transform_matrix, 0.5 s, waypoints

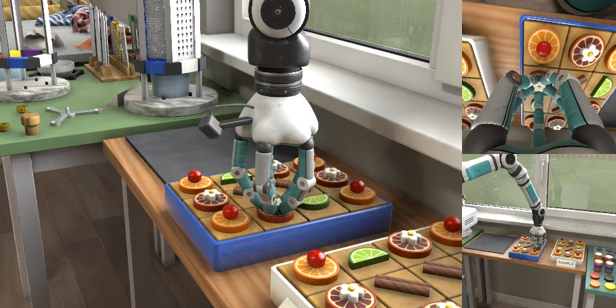R 555 -318 70, 0 0 -100, 75 67 0, 20, tips 0 -17 146, 17 -6 146, 11 15 146, -11 14 147, -16 -6 147. Base. Camera 212 -940 400, 38 85 -35, 91 -41 -1
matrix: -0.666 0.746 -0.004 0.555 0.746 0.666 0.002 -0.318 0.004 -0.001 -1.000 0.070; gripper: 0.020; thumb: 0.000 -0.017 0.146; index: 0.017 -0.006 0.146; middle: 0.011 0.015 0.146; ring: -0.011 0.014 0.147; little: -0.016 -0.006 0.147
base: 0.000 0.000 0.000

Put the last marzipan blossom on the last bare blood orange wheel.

matrix: -0.666 0.746 -0.001 0.555 0.746 0.666 0.001 -0.317 0.001 0.000 -1.000 0.071; gripper: 0.028; thumb: 0.000 -0.023 0.146; index: 0.022 -0.007 0.146; middle: 0.014 0.019 0.147; ring: -0.014 0.019 0.147; little: -0.022 -0.007 0.147
